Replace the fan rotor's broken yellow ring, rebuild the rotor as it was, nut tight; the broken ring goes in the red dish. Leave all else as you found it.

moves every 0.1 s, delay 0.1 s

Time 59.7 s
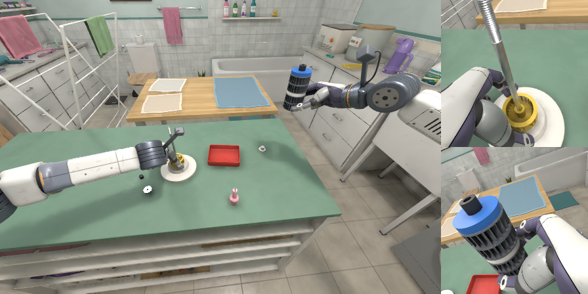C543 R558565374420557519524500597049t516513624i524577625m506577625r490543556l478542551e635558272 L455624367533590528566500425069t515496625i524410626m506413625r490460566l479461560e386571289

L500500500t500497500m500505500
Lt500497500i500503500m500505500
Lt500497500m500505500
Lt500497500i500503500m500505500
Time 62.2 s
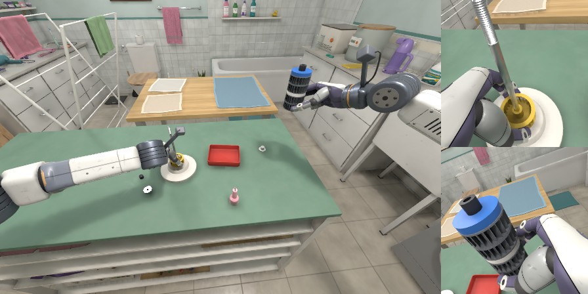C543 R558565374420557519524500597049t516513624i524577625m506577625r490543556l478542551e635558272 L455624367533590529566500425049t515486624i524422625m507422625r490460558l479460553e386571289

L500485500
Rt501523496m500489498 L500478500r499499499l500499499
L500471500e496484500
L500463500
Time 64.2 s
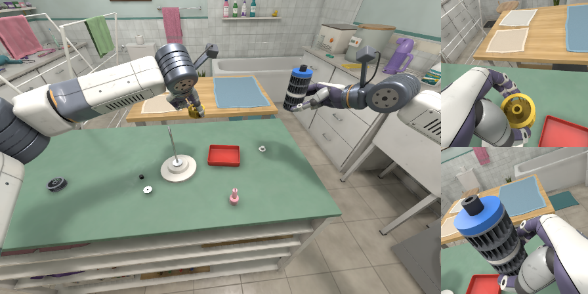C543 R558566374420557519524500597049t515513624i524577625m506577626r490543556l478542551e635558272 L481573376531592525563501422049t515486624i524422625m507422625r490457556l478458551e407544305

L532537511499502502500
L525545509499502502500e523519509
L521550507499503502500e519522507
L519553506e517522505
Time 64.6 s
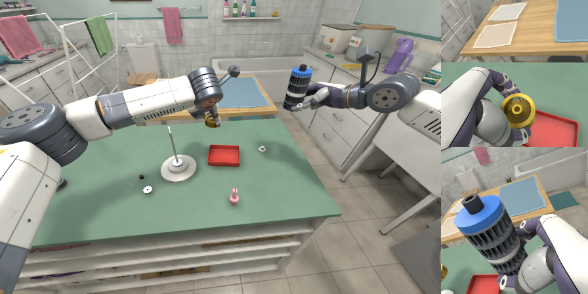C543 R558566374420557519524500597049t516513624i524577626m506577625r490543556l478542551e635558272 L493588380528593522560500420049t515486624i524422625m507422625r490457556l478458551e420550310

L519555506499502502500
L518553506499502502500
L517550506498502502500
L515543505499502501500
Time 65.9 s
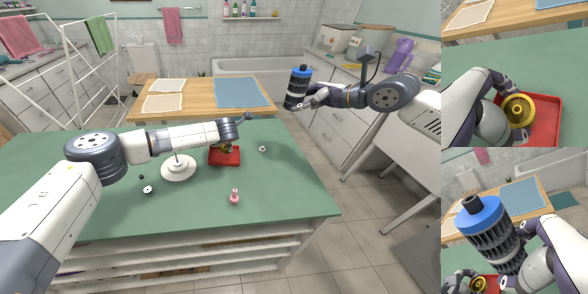C543 R559565374420557519524500597049t516513624i524577626m506577625r490543556l478542551e635558272 L505622384526595518556500417049t515486624i524422625m507422625r490457556l478458551e435566313

L500506500
L500511500
L500514500
L500517499
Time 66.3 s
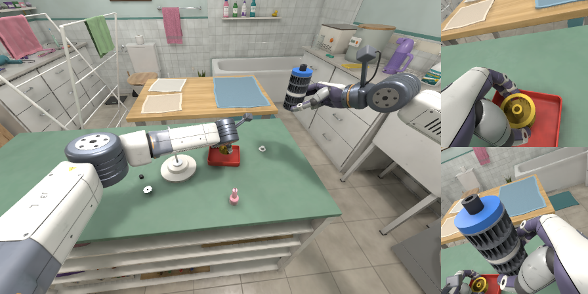C543 R558565374420557519524500597049t516513624i524577626m506577625r490543556l478542551e635558272 L505625384526595518556500417049t515486624i524422625m507422625r490457556l478458551e435569313

L500517499
L500515500
L500512500500500501500
L500507500
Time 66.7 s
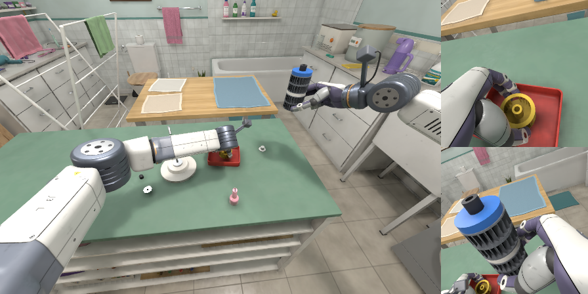C543 R558565374420557519524500597049t516513624i524577626m506577625r490543556l478542551e635558272 L505631384526595518556500417049t515486624i524422625m507422625r490457556l478458551e436572312

L500504500
hold
Rt500523496
hold
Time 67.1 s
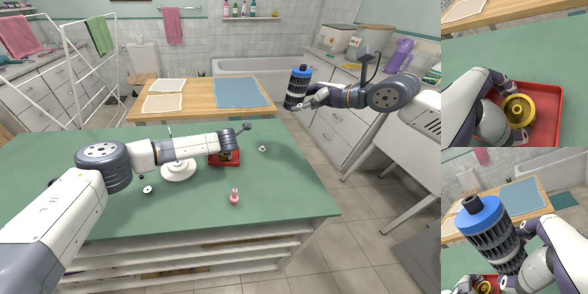C543 R558565374420557519524500597049t516513624i524577626m506577625r490543556l478542551e635558272 L504633384525595518556500417049t515486624i524422625m507422625r490457556l478458551e436572312

hold
L500500500t500493500i500504500m500504500
L500501500t499500500i500501500m500501500
Lt500502500i500498500m500498500
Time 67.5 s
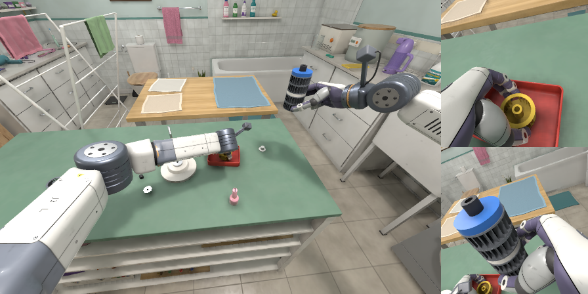C543 R558565374420557519524500597049t515513624i524577626m506577625r490543556l478542551e635558272 L504633384525595518556500417049t515486624i524422625m507422625r490457556l478458551e436572312

Lt500503500i500495500m500496500
Lt501504500i500493500m500494500r500501502l500501501
L500498500m500495500r500502506l500502505
L500494500t500502500r500501504l500501504
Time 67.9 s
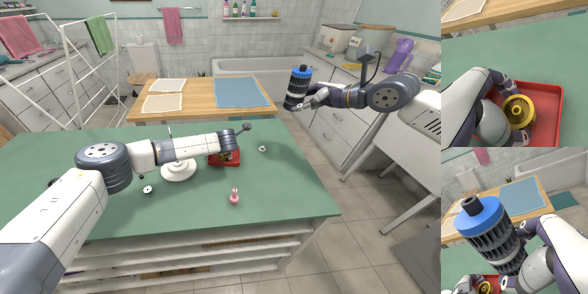C543 R558565374420557519524500597049t515513624i524577626m506577625r490543556l478542551e635558272 L504633384525595518556500417057t515490624i524418625m507418625r490457556l478459551e436573312

Rt502523496m500489497 L500489500r500503504l501502504
L499482499r500501505l501501504
L498475499e495486502
L495467498500499500500l500499503e491480502
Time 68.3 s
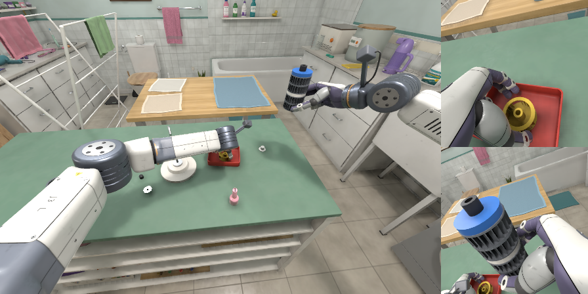C543 R558565374420557519524500597049t515513624i524577626m506577625r490543556l478542551e635558272 L504629384525595518556500417062t515492624i524415625m507415625r490460562l479461556e436571312

L491462497500498499500r500500502l500500502e488478502
L485458496500496499500l500500501e484476501
L481455495500495500500
L476451494501494500500
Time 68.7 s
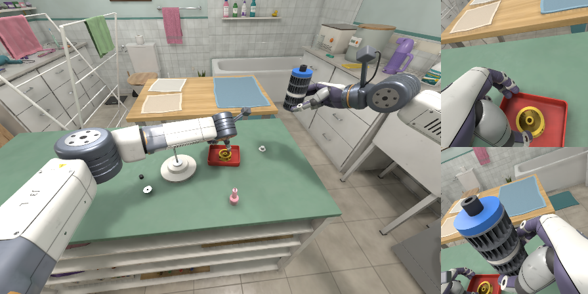C543 R559565374420557519524500597049t515513624i524577626m506577625r490543556l478542551e635558272 L500613383525595519559500419062t515492624i524415625m507415625r490460566l478461559e429561313

L474448492501494500500
Rt503523496 L473448492501494499500
L473450492500494499500e479475494
L473451492500493500500e481472493
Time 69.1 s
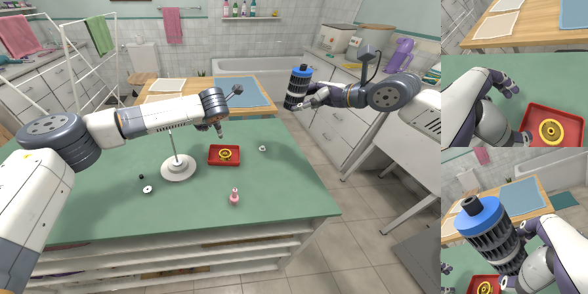C543 R558565374420557519524500597049t515513624i524577626m506577625r490543556l478542551e635558272 L491593380525594522565501424062t515492624i524415625m507415625r490460566l478461559e421552311

L470451492501493500500
L467457490501493500500
L461465490501493499500
L456476488500493499500
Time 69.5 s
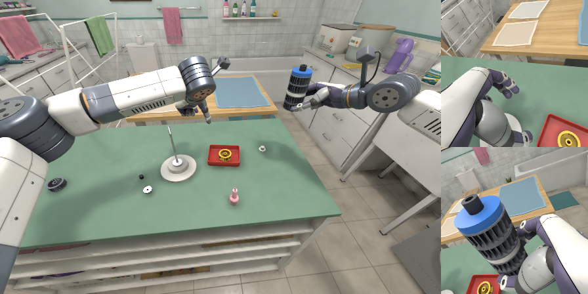C543 R558566374420557519524500597049t516513624i524577626m506577625r490543556l478542551e635558272 L480578377523594525571502430062t515492624i524415625m507415625r490460566l478461559e415545308

L452485487501494500500e464494482
L447494485501494500500e460497478
L443498484501493500500e457500474
L440500484500493499500e457504471
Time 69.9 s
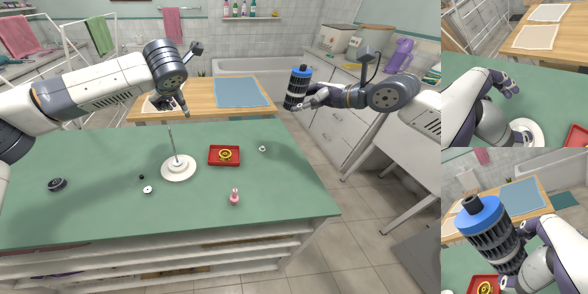C543 R558566374420557519524500597049t516513624i524577626m506577625r490543556l478542551e635558272 L460571372521593529578502437062t515492624i524415625m507415625r490460566l478461559e397543299

L441500484500493499500e458505468
L443501484500493500500
L444500484501493500500
L444500485501493500500
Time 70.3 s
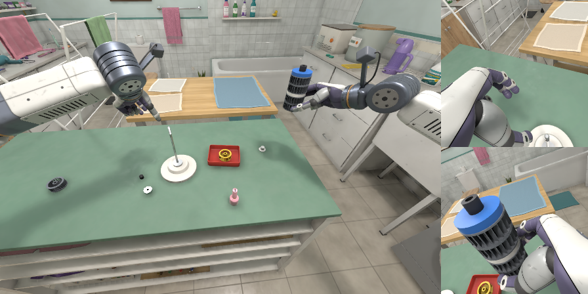C543 R559566374420557519524500597049t516513624i524577626m506577625r490543556l478542551e635558272 L440571366519593531583501444062t515492624i524415625m507415625r490460566l478461559e385544289

L442500484501493499500
Ri499488497 L440501484501493500500e471503460
L440500483501493500500
L442499484501493500500
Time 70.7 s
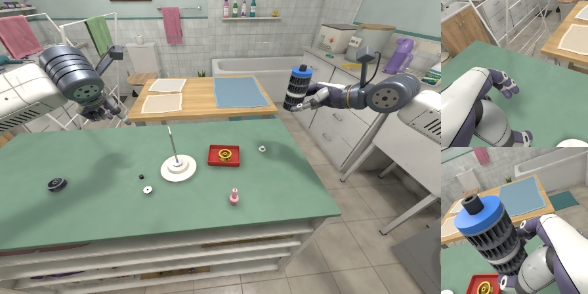C543 R559565374420557519524500597049t516513624i524577625m506577625r490543556l478542551e635558272 L415571359517592535588502453062t515492624i524415625m507415625r490460566l478461559e371547271

L444499484501493499500
L444500484501493499500
L442501484501493500500
L441502484501493500500
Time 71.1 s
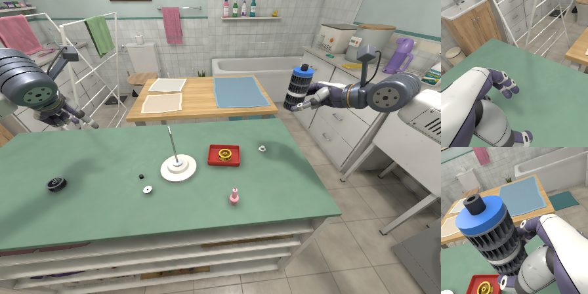C543 R559565374420557519524500597049t516513624i524576625m506577625r490543556l478542551e635558272 L396571354515592537592501460062t515492624i524415625m507415625r490460566l478461559e365549260

L443506485500493500500e489504464
L450512486501493499500e492503469
L457520488501493499500
L462532489501493500500
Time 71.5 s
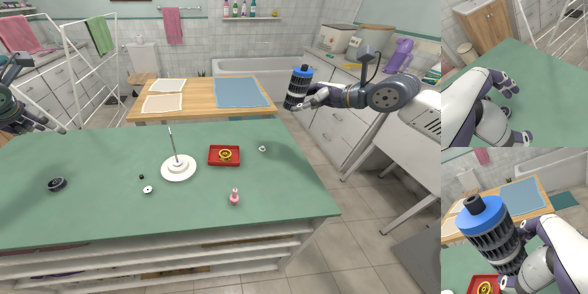C543 R559565374420557519524500597049t516513624i524576625m506577625r490543556l478542551e635558272 L375573348512591539595501468062t515492624i524415625m507415625r490460566l478461559e361551247

L465541491501493500500
L469547491501493500500
L472549492501493500500
L473551492501493500500
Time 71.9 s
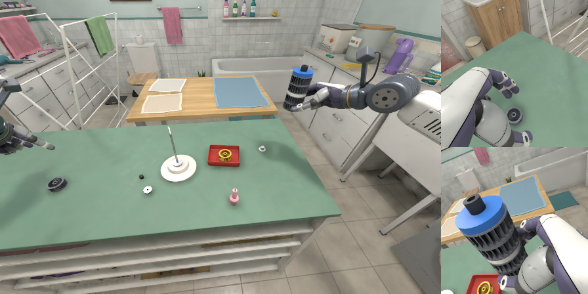C543 R558566374420557519524500597049t516513624i524576625m506577625r490543556l478542551e635558272 L361588344509591541597501477062t515492624i524415625m507415625r490460566l478461559e360554238

L472553492501493499500
L473553492501493499500
L473551493501493499500
L477543493501494500500
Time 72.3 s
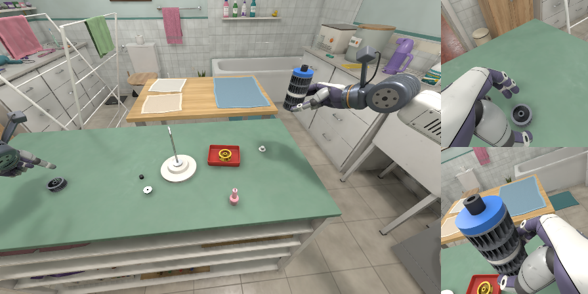C543 R558566374420557519524500597049t516513624i524576625m506577625r490543556l478542551e635558272 L350607341506590543599500486062t515492624i524415625m507415625r490460566l478461559e359557235

L482534495501496500500
L488524496501497500500
Rt501523496i499489498 L492516498500498500500
L496508499
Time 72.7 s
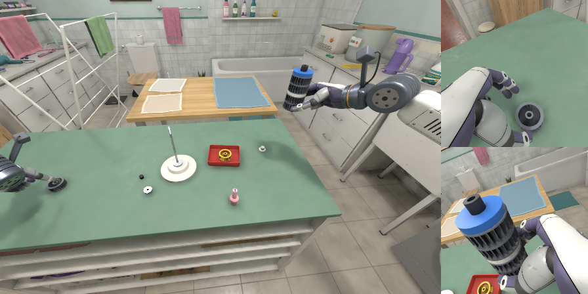C543 R559566374420557519524500597049t516513624i524576625m506577625r490543556l478542551e635558272 L342622339503590544600500493062t515492624i524415625m507415625r490460566l478461559e360559235

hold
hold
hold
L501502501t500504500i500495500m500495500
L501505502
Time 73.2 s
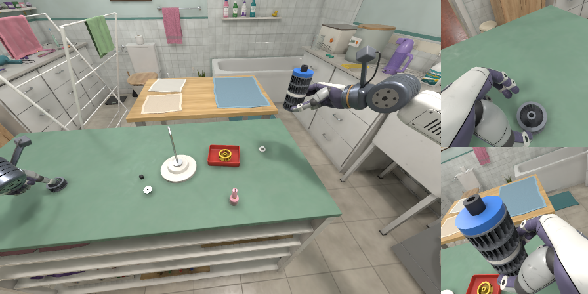C543 R558566374420557519524500597049t516513624i524577625m506577625r490543556l478542551e635558272 L341624339503590544600500493062t515492624i524415625m507415625r490460566l478461559e359559236

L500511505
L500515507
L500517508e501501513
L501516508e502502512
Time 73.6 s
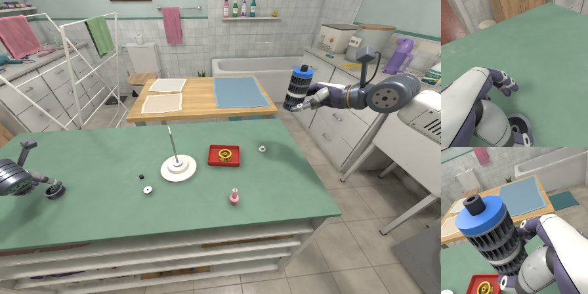C543 R558566374420557519524500597049t516513624i524577625m506577625r490543556l478542551e635558272 L341628341503590544600500493070t515496624i524410625m507410625r490460566l478461559e360560238

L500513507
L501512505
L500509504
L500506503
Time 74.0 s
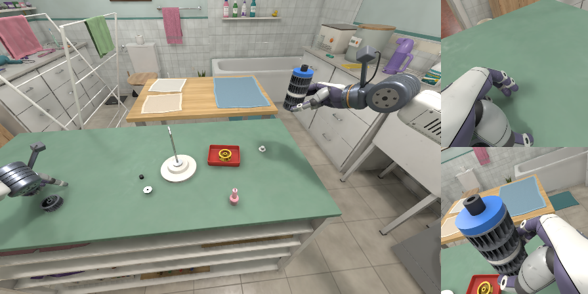C543 R558566374420557519524500597049t516513624i524577625m506577625r490543556l478542551e635558272 L342633343503590544600500493070t515496624i524410625m507410625r490460566l478461559e360561242

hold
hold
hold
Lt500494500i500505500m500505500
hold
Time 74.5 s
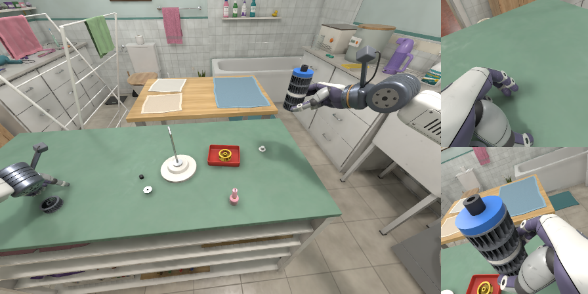C543 R558566374420557519524500597049t516513624i524577625m506577625r490543556l478542551e635558272 L342634344503590544600500493068t515495624i524411625m507411625r490460566l478461559e361562244

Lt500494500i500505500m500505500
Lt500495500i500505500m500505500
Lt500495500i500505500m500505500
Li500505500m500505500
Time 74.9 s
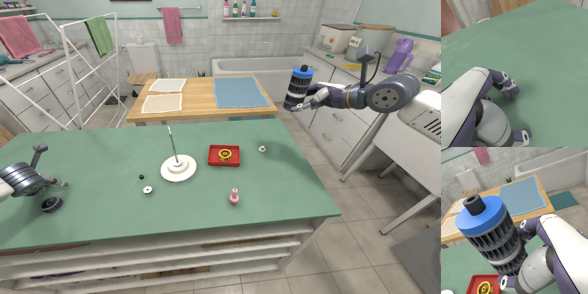C543 R558566374420557519524500597049t516513624i524577625m506577625r490543556l478542551e635558272 L342634344503590544600500493056t515488624i524417625m507417625r490460566l478461559e361562243

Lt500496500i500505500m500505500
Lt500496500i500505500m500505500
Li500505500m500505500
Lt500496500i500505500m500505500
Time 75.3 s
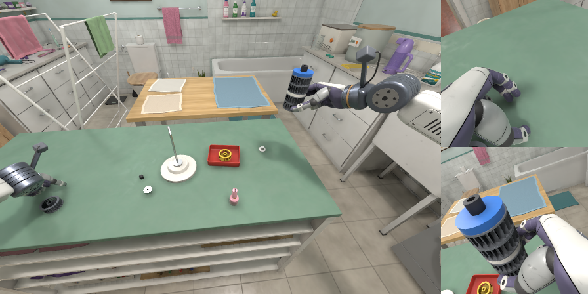C543 R558566374420557519524500597049t516513624i524577625m506577625r490543556l478542551e635558272 L342634344503590544600500493045t515483624i524423625m507424625r490460566l478461559e361562243

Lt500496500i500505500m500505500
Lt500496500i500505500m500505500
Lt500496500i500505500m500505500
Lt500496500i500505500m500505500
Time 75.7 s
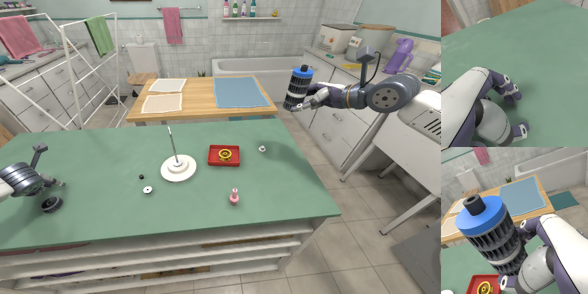C543 R558566374420557519524500597049t516513624i524577625m506577625r490543556l478542551e635558272 L342634344503590544600500493033t515479624i524430625m507430625r490460566l478461559e361562243

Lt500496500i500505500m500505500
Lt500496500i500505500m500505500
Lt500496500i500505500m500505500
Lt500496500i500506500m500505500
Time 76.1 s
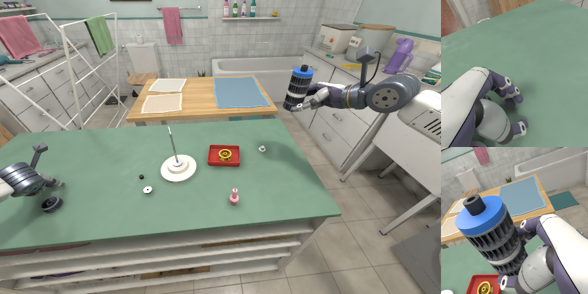C543 R558566374420557519524500597049t516513624i524577625m506577625r490543556l478542551e635558272 L342634344503590544600500493024t515475624i524436626m507436625r490460566l478461559e361562243

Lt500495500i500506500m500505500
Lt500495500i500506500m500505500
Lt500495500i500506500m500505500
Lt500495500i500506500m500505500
